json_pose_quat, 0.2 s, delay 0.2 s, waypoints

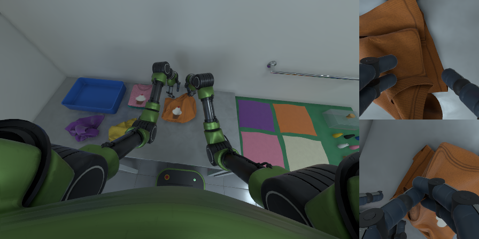R 642 -10 147, 20 8 -98, -79 -57 -21, 0, tips 0 -3 146, 12 2 147, -12 8 147. L 668 90 99, -14 -12 -98, 87 -49 -6, 50, tips 0 34 146, 12 -32 147, -12 -33 146. Base. Head 5 62. Camera 99 6 784, 46 4 -88, 9 -100 0
{"right": {"position": [0.642, -0.010, 0.147], "rotation": [0.083, -0.883, 0.456, -0.072], "gripper": 0.000, "thumb": [0.000, -0.003, 0.146], "index": [0.012, 0.002, 0.147], "middle": [-0.012, 0.008, 0.147]}, "left": {"position": [0.668, 0.090, 0.099], "rotation": [0.018, 0.857, 0.507, -0.091], "gripper": 0.050, "thumb": [0.000, 0.034, 0.146], "index": [0.012, -0.032, 0.147], "middle": [-0.012, -0.033, 0.146]}, "base": [0.000, 0.000, 0.000], "head": [0.089, 1.083]}

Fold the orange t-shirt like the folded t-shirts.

{"right": {"rotation": [0.080, -0.884, 0.455, -0.071], "thumb": [0.000, 0.012, 0.138], "index": [0.012, -0.010, 0.141], "middle": [-0.012, -0.004, 0.142]}, "left": {"position": [0.667, 0.075, 0.071], "rotation": [-0.008, 0.853, 0.501, -0.144], "thumb": [0.000, 0.033, 0.146], "index": [0.012, -0.033, 0.146]}, "head": [0.098, 1.084]}
